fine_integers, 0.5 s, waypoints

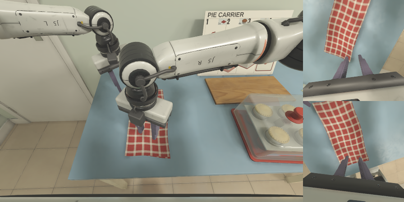R 324 11 903, -1 -5 -100, -44 -90 5, 40. L 534 114 901, 4 -11 -99, -48 87 -11, 40. Base. Head 0 52. Camera 145 0 1298, 62 0 -79, 0 -100 0
32423,1124,90326,30141,-6955,-28,3989,53398,11376,90128,-7822,30291,-1746,3991,0,0,0,-10,9080

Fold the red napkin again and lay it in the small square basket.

35823,-2286,90560,28866,-12288,72,4389,50096,11383,90533,-13145,28701,-698,4291,2,1,1,-33,9082
